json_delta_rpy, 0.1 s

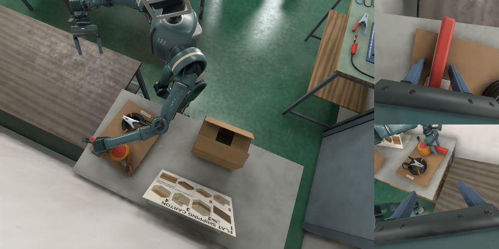R 458 -99 310, 24 70 -67, 95 -32 0, 93. L 626 307 36, 17 -28 -94, -85 -53 1, 56. Base. Camera 328 710 1162, -16 -27 -95, -90 44 3

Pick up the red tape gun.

{"right": {"grip": 0.97}, "left": {"rotation": {"roll": 0.1, "pitch": 0.1, "yaw": 0.2}, "grip": 0.16}}
